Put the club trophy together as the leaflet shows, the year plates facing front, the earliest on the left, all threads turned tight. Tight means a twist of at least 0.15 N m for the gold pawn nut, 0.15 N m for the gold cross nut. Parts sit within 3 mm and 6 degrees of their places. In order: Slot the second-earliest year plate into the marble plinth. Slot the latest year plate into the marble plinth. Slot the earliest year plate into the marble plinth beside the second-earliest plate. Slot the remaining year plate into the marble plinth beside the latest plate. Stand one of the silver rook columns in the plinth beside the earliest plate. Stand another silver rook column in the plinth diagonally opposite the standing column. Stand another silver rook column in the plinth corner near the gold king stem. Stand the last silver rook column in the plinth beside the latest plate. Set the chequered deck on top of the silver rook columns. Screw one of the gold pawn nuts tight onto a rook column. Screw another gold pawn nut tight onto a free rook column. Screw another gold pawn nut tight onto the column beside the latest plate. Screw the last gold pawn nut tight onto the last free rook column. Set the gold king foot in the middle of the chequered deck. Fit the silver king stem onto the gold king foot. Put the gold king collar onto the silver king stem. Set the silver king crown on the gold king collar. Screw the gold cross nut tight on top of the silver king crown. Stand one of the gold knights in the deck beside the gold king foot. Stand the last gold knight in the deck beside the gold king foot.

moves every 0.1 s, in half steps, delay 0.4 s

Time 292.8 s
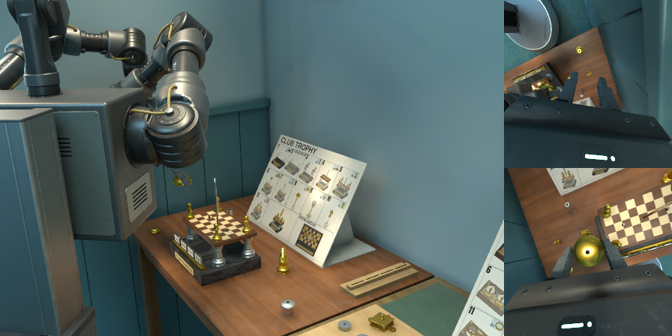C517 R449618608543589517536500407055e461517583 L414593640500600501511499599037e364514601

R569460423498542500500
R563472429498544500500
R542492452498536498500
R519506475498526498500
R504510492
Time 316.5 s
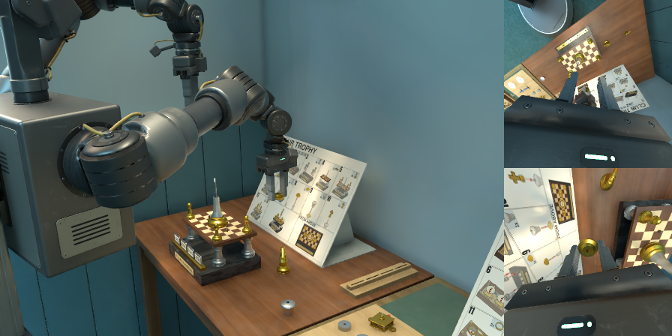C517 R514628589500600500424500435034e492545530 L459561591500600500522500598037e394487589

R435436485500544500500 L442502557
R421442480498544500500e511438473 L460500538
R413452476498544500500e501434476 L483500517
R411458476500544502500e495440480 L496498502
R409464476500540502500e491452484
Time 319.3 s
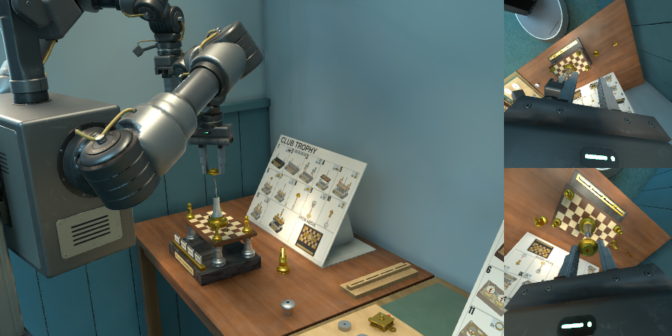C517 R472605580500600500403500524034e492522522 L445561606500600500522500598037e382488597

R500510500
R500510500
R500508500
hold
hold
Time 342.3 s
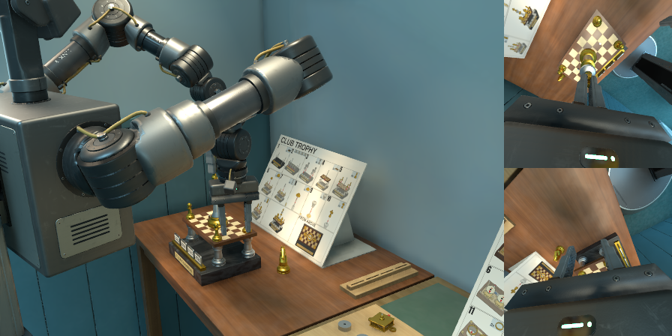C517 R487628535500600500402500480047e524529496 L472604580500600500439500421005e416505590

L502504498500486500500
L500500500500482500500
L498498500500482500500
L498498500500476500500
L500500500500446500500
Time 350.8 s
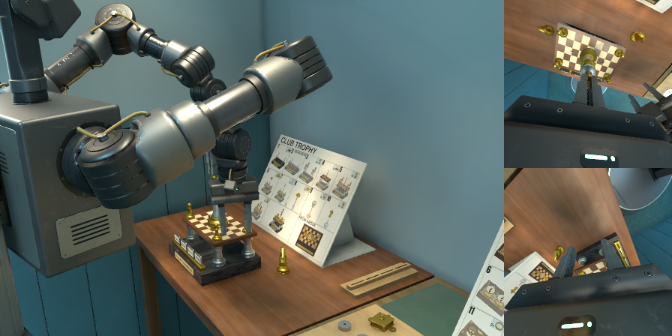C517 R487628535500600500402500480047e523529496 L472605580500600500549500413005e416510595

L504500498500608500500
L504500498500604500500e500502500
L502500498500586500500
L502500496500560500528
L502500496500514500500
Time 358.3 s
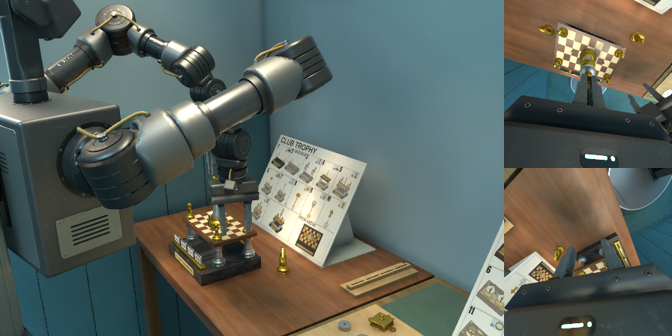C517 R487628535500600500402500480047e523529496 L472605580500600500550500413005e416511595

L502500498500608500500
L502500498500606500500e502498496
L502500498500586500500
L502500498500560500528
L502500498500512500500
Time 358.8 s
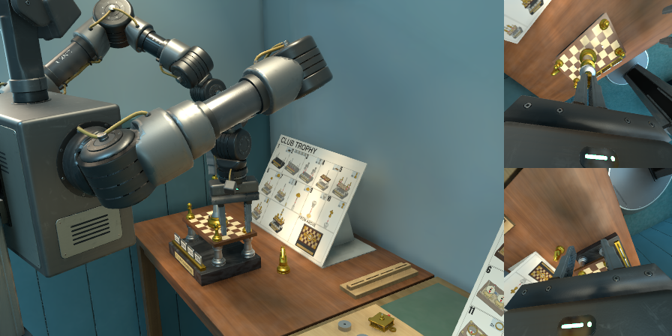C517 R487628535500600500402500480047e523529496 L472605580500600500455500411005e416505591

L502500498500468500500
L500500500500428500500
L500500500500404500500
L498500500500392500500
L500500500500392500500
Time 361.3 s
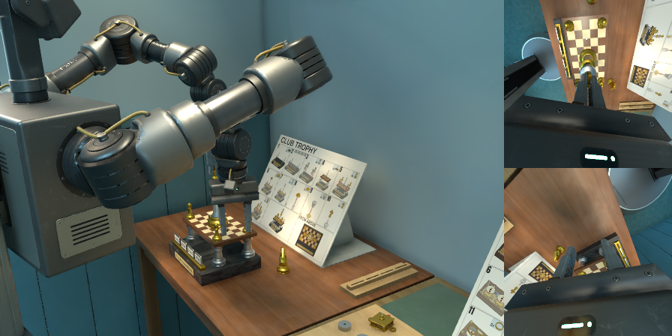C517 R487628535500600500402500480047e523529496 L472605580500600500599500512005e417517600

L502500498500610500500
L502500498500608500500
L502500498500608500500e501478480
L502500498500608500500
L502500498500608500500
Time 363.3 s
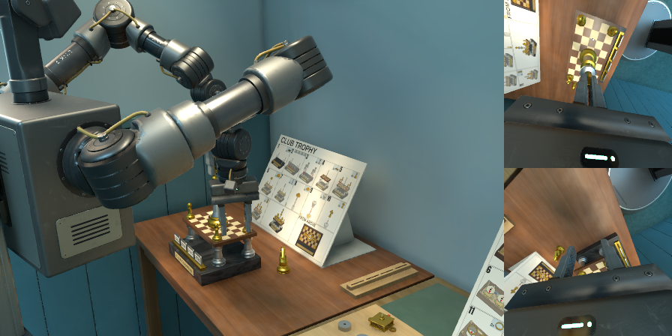C517 R487628535500600500402500480047e523529496 L472606580500600500418500442005e416506591

L500500502500392500500
L498500500500390500500
L498500500500392500500
L500500500500392500500e502516510
L500498500500390500500
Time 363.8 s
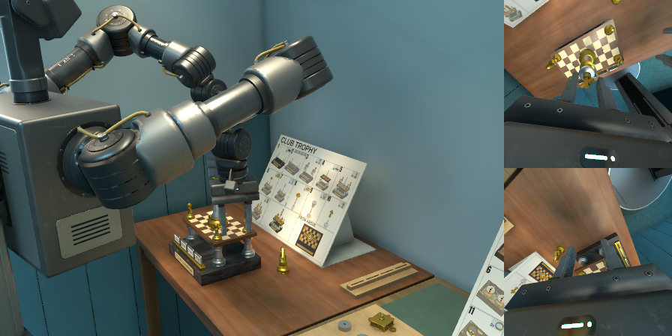C517 R487628535500600500402500480047e523529495 L473606580500600500494500400033e416511595

L500498500500392500500
L500500500500394500500e504514506
L500502500500392500500e502500498
L500500498500392500500
L498498498500394500467e502496496
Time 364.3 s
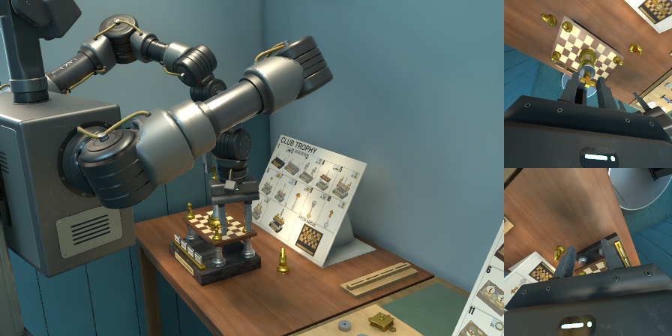C517 R487628535500600500402500480047e523529496 L472605580500600500580500440033e416516599

L498500500500414500500
L500500500500440500500
L500500500498488500500
L500500500500534500500e500488492
L500500500500572500500
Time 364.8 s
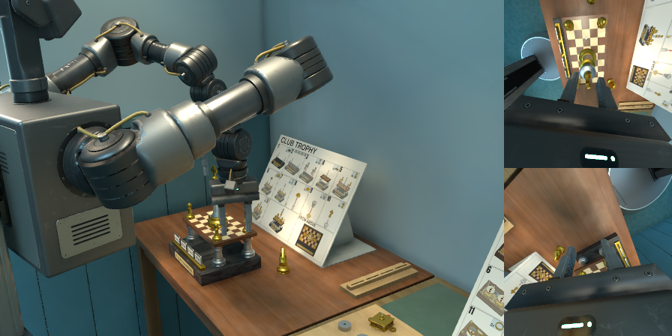C517 R487628535500600500402500480047e523529496 L472605580500600501595499530033e417518600

L500500500500596500500
L500500500500606500500
L502500500500610500500e499476482
L502500500500608500500
L502500500500608500500
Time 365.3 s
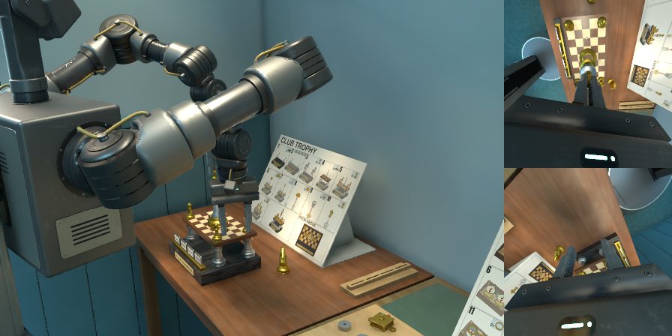C517 R487628535500600500402500480047e523529496 L472606580500600500599500513005e416517599

L502500500500608500500
L502500500500608500500e501476480
L504500500500608500500
L504500500500608500500
L504500498500608500500
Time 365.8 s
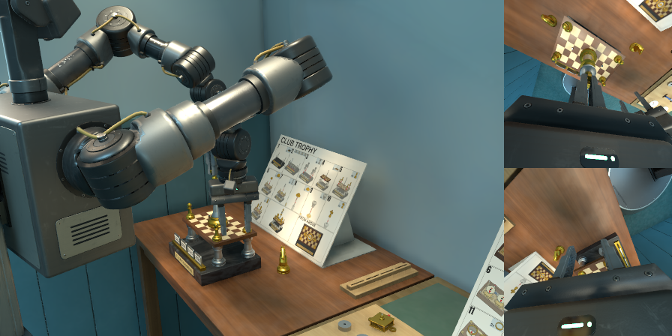C517 R487628535500600500402500480047e523529496 L472606580500600500565500424005e416511596

L504500498500608500500e501490488
L504500498500608500500
L504500498500604500500e500500500
L504500498500586500500
L504500496500564500500
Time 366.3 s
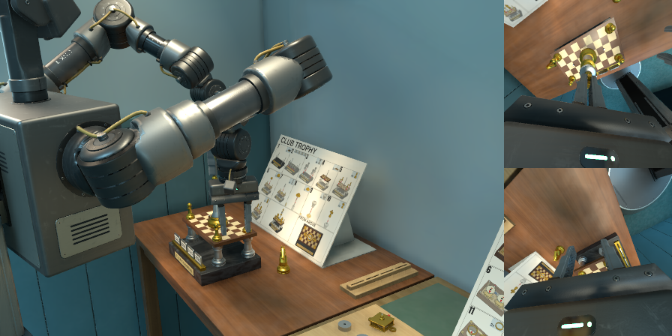C517 R487628535500600500402500480047e523529496 L472606580500600500473500404005e416506591

L502500496500536500500
hold
hold
hold
L500500498500500500500
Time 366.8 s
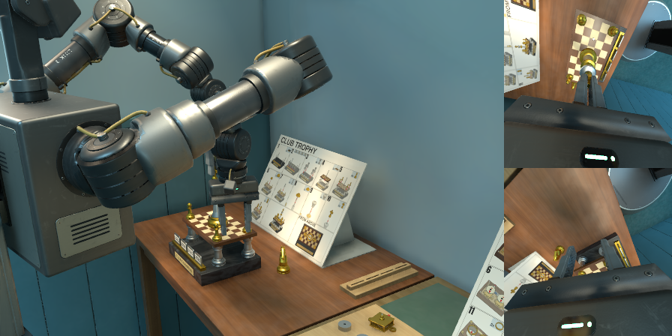C517 R487628535500600500402500480047e523529496 L472606580500600500414500448005e416505590

hold
hold
hold
L500500500500500500500
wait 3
L502500498500476500528
L502500496500450500500
L502500496500424500500
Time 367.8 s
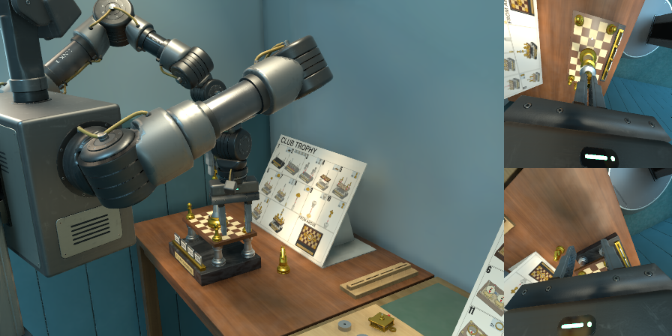C517 R487628535500600500402500480047e523529496 L472606580500600500413500451005e416505590

L502500498500404500500
L500500500500394500500
L500500502500392500500
L500500500500392500500e501516514
L500500500500392500500
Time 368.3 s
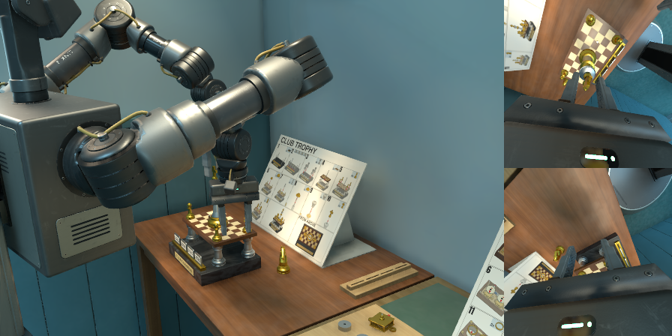C517 R487628535500600500402500480047e523529496 L472606580500600500440500420033e416506591

L500500500500392500500
L500500500500394500500
L498500500500392500500
L500500500500392500500e502516508
L500500498500390500500
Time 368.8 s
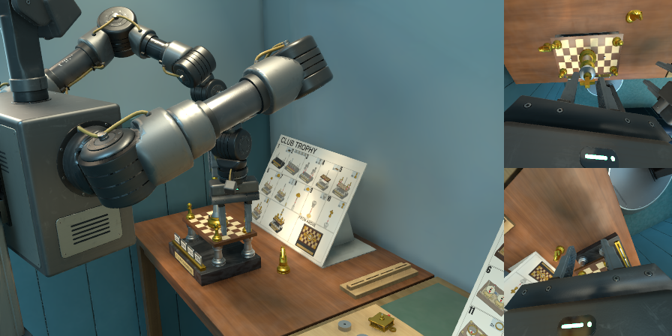C517 R487628535500600500402500480047e523529496 L473606580500600500533500406033e416512596

L500498498500392500500
L500498500500394500500e502504502
L500500500500396502467
L500500500500414500500e502504500
L498502498500440500500e500500500
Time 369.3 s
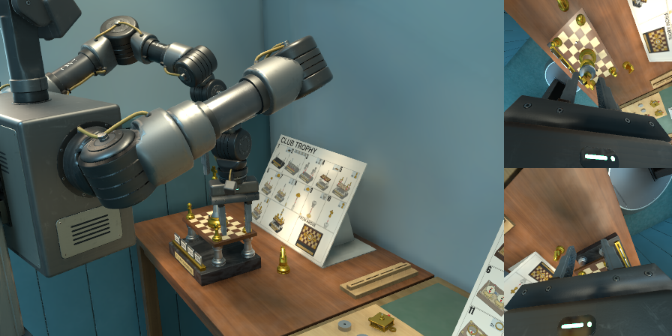C517 R487628535500600500402500480047e523529496 L472606580500600500597500475033e416517600

L498500500500488500500
L500500500500534500500
L500500500500574500500e499482488
L500500500500600500500
L500500500500608500500
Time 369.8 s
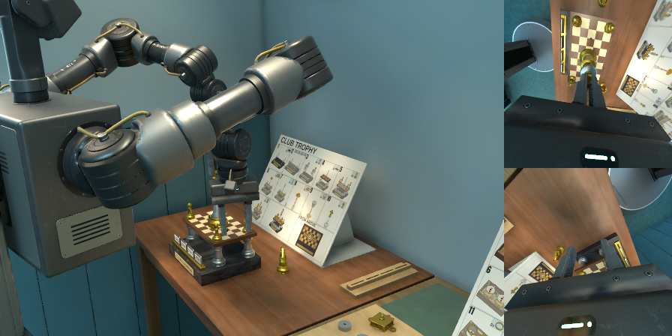C517 R487628535500600500402500480047e523529496 L472606580500600500589500546005e417519601

L502500500500612500500
L502500500500612500500e499476482
L502500500500610500500
L502500500500612500500
L502500500500612500500
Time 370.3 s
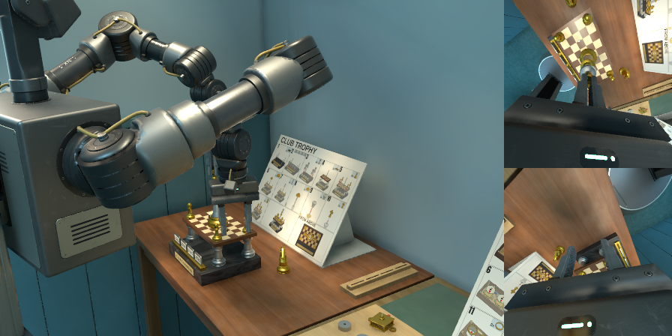C517 R487628535500600500402500480047e523529496 L472606580500600500596500472005e416514598

L502500500500610500500e501476478
L502500498500610500500
L502500498500602500500
L502500498500592500500
L502500498500574500500e502498496
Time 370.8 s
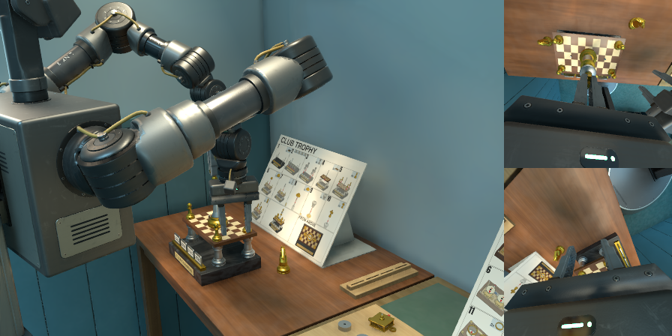C517 R487628535500600500402500480047e523529496 L472606580500600500527500404005e416509594

L502500498500558500500e500510508
L502500498500550500500
L502500498500548500500
L502500498500548500500
L502500498500548500500e502500500
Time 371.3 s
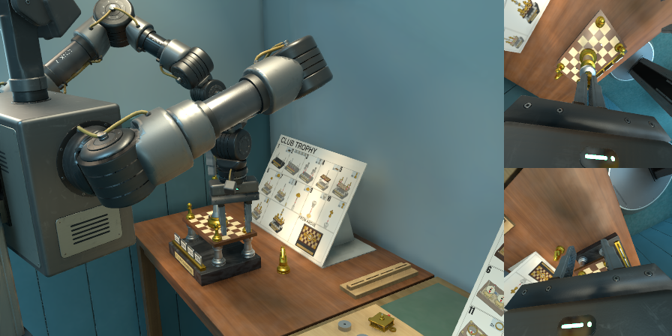C517 R487628535500600500402500480047e523529496 L472606580500600500449500414005e416505590

L502500498500538500500e500508508
L502500498500526500500
L502500496500514500500
hold
hold
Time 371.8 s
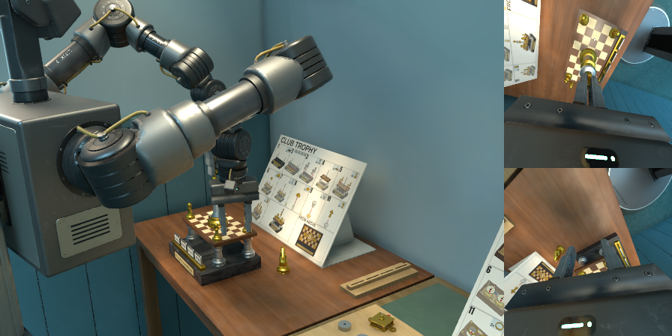C517 R487628535500600500402500480047e523529496 L472606580500600500418500443005e416505590

L500500498500500500500
hold
hold
hold
L500500498500500500532
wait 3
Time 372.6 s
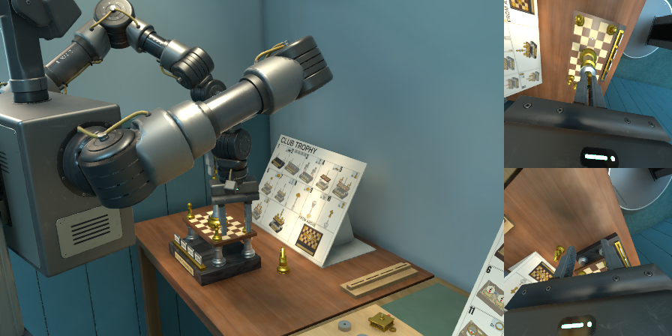C517 R487628535500600500402500480047e523529496 L472606580500600500414500449005e416506591

hold
L500500502
L500498502
L500486500
L500472500500502500500
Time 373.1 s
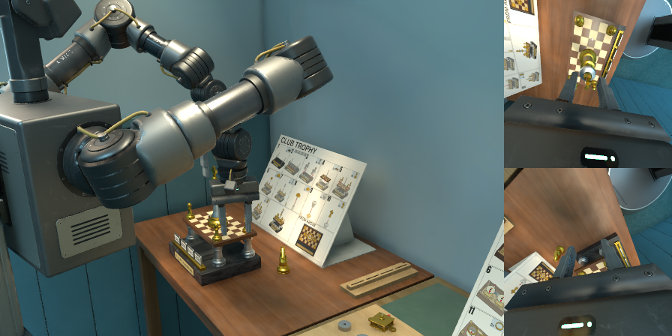C517 R487628535500600500402500480047e523529496 L472606580500600500414500450037e416506591

L493470516504504502500
L482480543508508504503
L473510565508508504500e487512527
L471544577506506504500e489546557
L468566584506506504500e491562564
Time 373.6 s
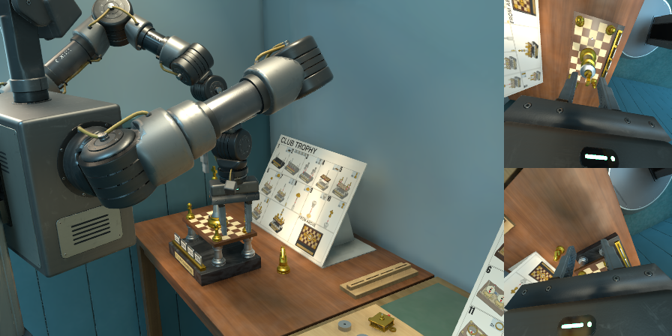C517 R487628535500600500402500480047e523529496 L472602580500600500413500451037e415504590

L468570584508508504500e491568562
L468570580510508504500e491572558
L469572575510508504500e490572552
L473582567510508504500e494580546
L479588557510508504504e502578534
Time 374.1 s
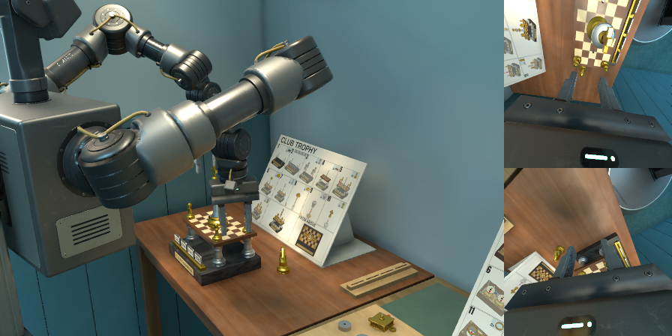C517 R487628535500600500402500480047e523529496 L465611599496600507410500456040e412510599

L484596541510508504500
L489598527510508504500
L497578512e514570509
L498552504504504502500e508556508
L498526502
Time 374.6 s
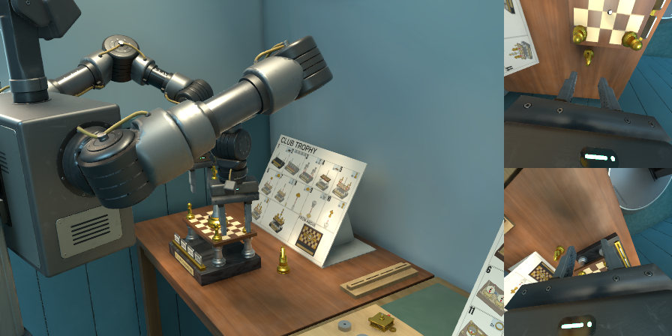C517 R487628535500600500402500480047e523529496 L458632617494599516407500463044e410530612

L500510500
hold
hold
hold
hold
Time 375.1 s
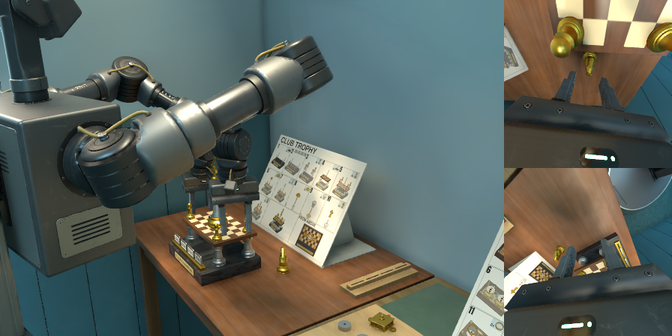C517 R487628535500600500402500480047e523529496 L457647619492598520406500467044e413544614

hold
L498510500
L496522500502502500500
L496540500
L498550500
L498552500
L500546500e500542504
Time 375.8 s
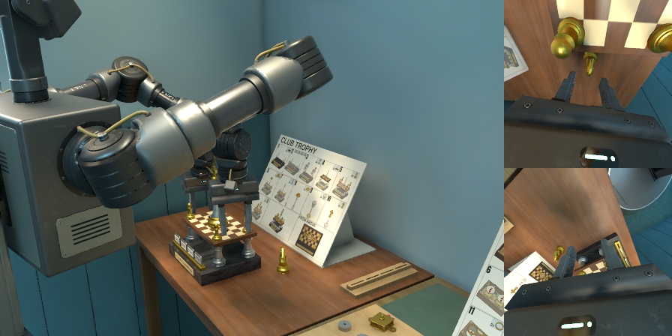C517 R487628535500600500402500480047e523529496 L457648619493598520406500467044e413545614

L500534500e498536504
L500520500500500498460e494528504
L500508500500500498460
L500502500500500500460
L500500500500500500460
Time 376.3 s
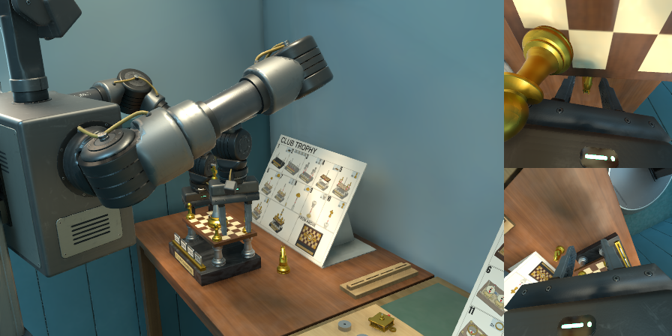C517 R487628535500600500402500480047e523529496 L456660619493597521405500468044e415554614

hold
hold
L500498500
L500488500
L500474500500494500500
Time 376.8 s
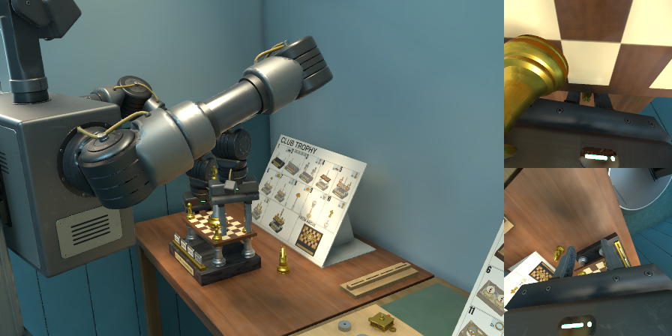C517 R487628535500600500402500480047e523529495 L457662619493598521405500468021e414558615

L498464500500476500500
L496460498500458500500
L498456498500446500500
L498454498500438500500
L498454496500436500500e510468490
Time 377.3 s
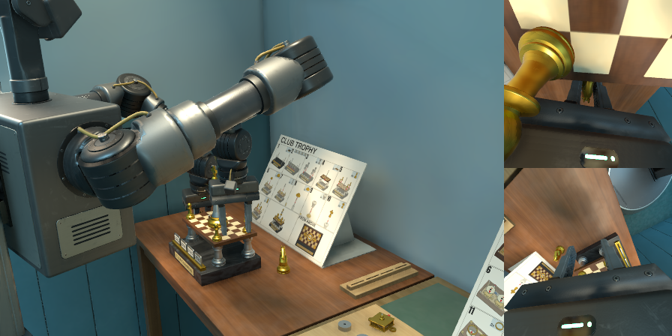C517 R487628535500600500402500480047e523529495 L457659619493598521407501464020e413556615

L498452496500436500500e513458485
L498450496500436500500e509460488
L498450496500434500500e506464490
L498452496500434500500e502466492
L500452494500436500500e498466494
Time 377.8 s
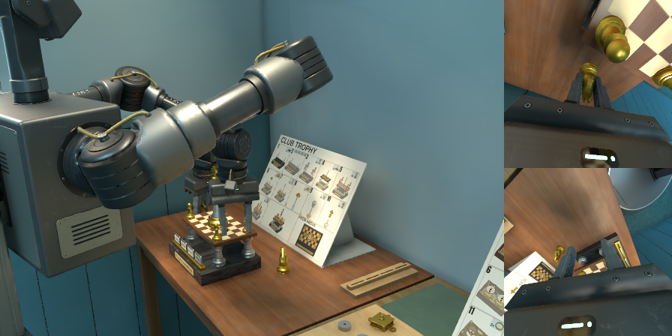C517 R487628535500600500402500480047e523529495 L456648619484598514437501422020e414551614

L500458492500436500500e498468494
L501460488498436500500e496472496
L503464484498436500500e494476498
L505466480500436500500e492478500
L507470476500436500500e490482502
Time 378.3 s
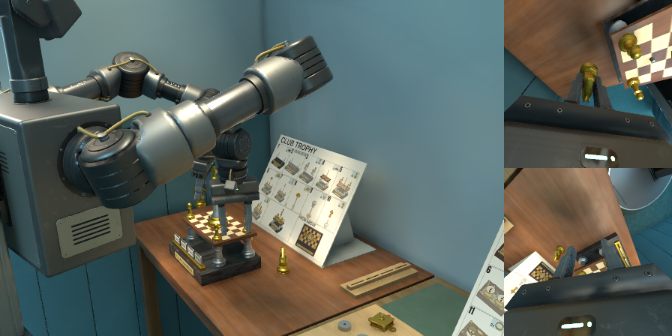C517 R487628535500600500402500480047e523529496 L456635618479598503491501400020e415541612

L511476471500436500500e486490507
L512480465500436500500e486488507
L512482463500436500500e482492511
L514486457500436500500e481504515
L514490455500436500500e481506515
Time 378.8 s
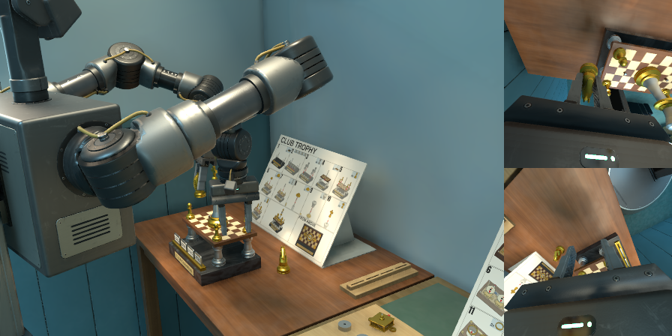C517 R487628535500600500402500480047e523529496 L457626612481598490548500412020e413535611

L516494455500436500500e483502513
L516498457498436500500e483508515
L514506461498436500500e481522519
L515510467500434500500e479528521
L513516475500436500500e483530519
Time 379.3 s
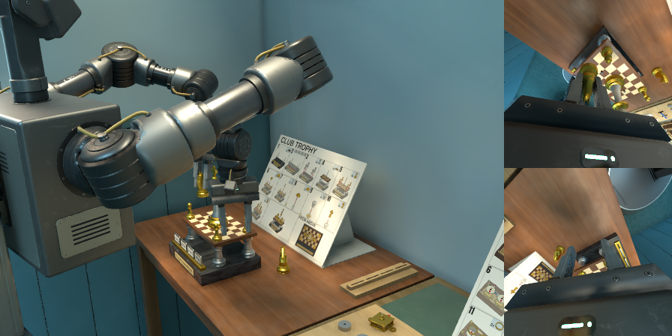C517 R487628535500600500402500480047e523529496 L461623601491598481591500459020e408534615

L509520480500434500500
L507524484500438500500
L506526490500442498500
L504522496498456498500
L502516500498472500500
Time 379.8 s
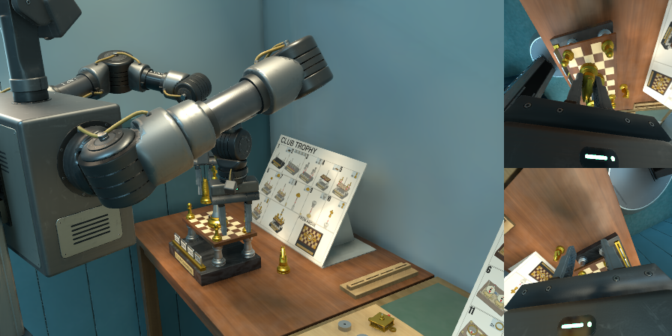C517 R487628535500600500402500480047e524529496 L465626593503598479599500516020e404541619

L500508500500486500500
hold
hold
hold
hold
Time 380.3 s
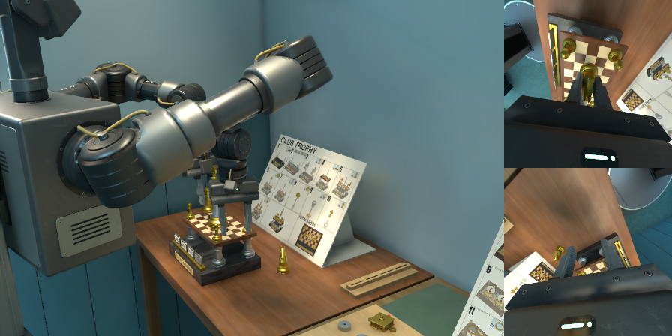C517 R487628535500600500402500480047e524529496 L466631592511598481587500549020e401547622

hold
L500500500
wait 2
L500502500500498502500
L500504498
L500508498500498500500
L500510498500498500500
L498510500500498500500
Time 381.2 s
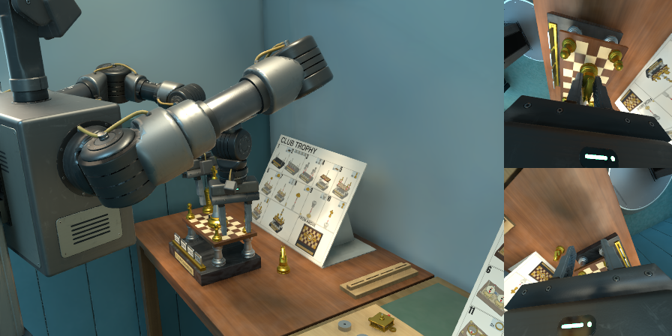C517 R487628535500600500402500480047e524529496 L466631591511598481587499549020e401548622

L500510500
L500510500
L500510500
L500508500
L500508500
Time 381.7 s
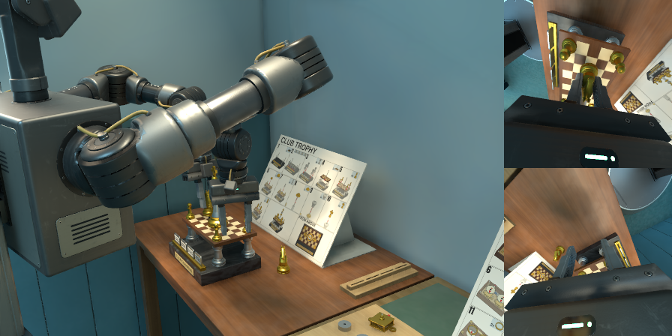C517 R487628535500600500402500480047e524529496 L466633591511598481586500551020e402549622

L500506500
L500504500
hold
hold
R510508510502502500500 L500502500500500500515
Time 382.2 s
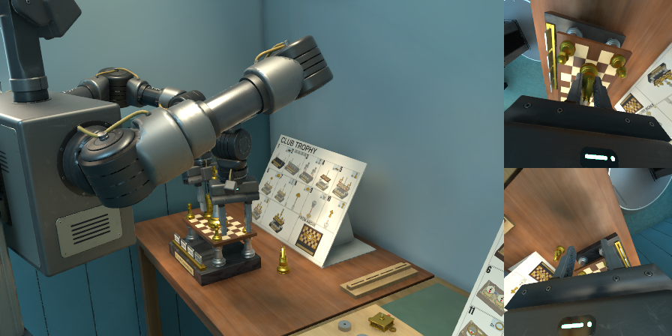C517 R487628535500600500402500480047e524529496 L466636591511598481586500551020e402551622

R525516521504506502500 L500500500
R546530538510514502500 L500486500
R562542553514520501500 L500466498
R573548561516522501500 L500438498e492454498
R577548565518522501497 L500420500
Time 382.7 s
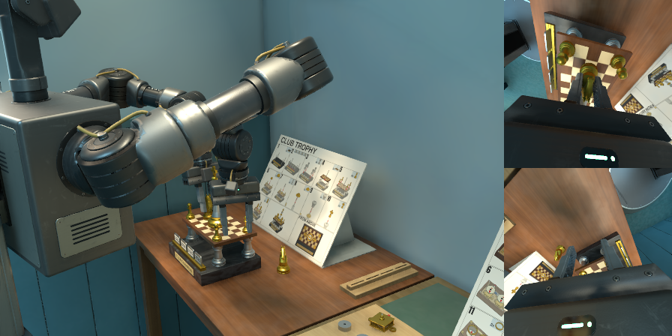C517 R489629536500600501402500481047e524529496 L466636591511598481586500551023e402551622

R575546563518522499500e514546493 L500428500
R571544559516522499500e508542500 L500450498
R554536546514516499500e504532502 L498476500
R535524530510510498500e504526500
R519510517e502512500
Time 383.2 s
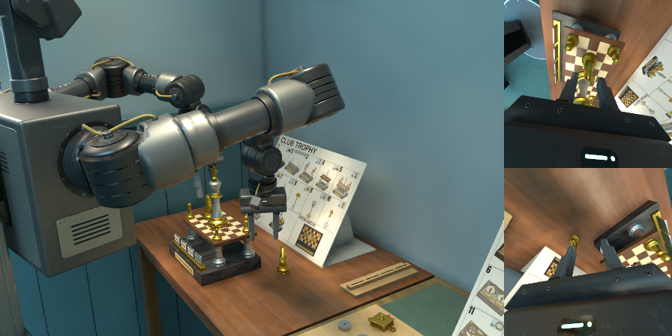C517 R506640550499599513400500498046e529541493 L466623591511598482586500551035e401543622

R506502506502502500500
hold
hold
hold
hold
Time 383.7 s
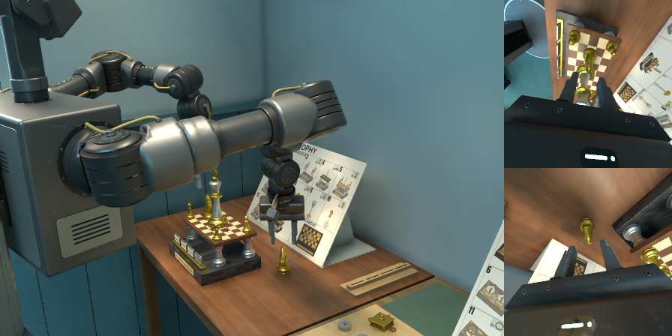C517 R516647559502598521400500509044e530549493 L466618591511598481586500551035e400539621

hold
R496516500500496500500
R496536500500492500500
R496558500
R500564502
R500554500
R500534498
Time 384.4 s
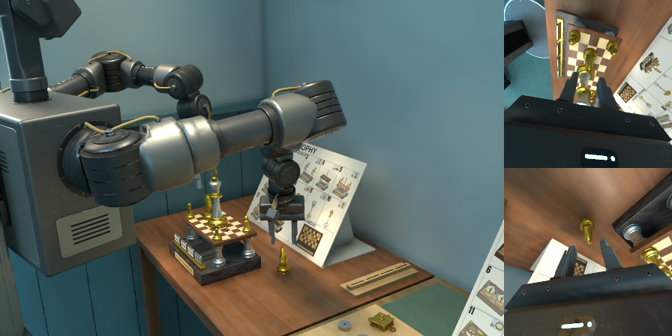C517 R516648559502598522400500508044e530549493 L465618591511598481586500551035e400539621

R500516500
hold
hold
R498498500500500500460
R500498500500500500460
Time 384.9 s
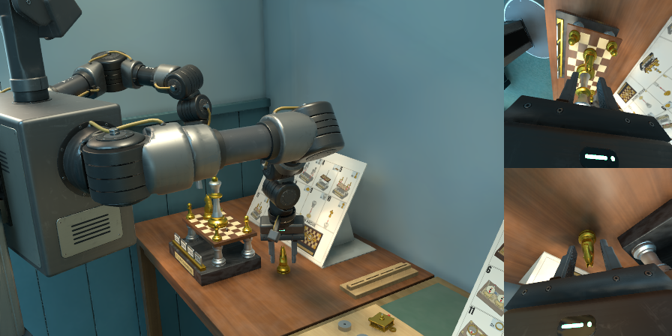C517 R516662559501598521400500506044e530559495 L466618591511598481586500551035e400539621

R500498500500500500460
R500500498500500500464
hold
hold
R500498500
